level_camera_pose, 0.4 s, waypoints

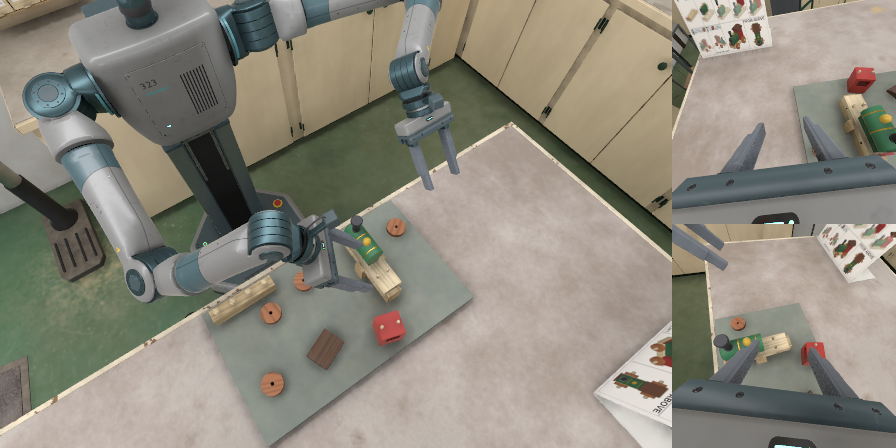R 33 778 306, 61 79 10, 16 0 -99, 90. L 237 785 539, 37 75 -55, -83 0 -55, 71. Base. Camera 1008, -2 88 47, 100 3 0
R508694327561579510516500401090 L559696385537575445417500445071 B500500500

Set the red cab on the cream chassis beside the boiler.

R522721301556581517530499405090
